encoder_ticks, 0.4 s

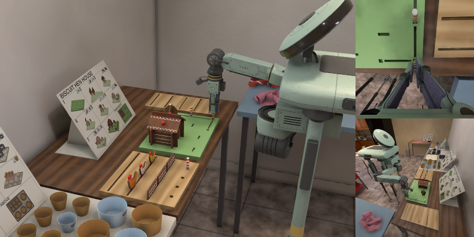R joints 101 102 -79 99 -76 98 -2, 545 -387 72, 0 1 -100, 3 -100 -1, 6. Torso joints 557. Base. Camera 116 1370 926, 29 -85 -45, -95 -33 1
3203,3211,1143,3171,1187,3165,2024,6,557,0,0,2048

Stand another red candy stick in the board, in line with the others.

3204,3205,1137,3175,1182,3159,2026,5,557,0,0,2048
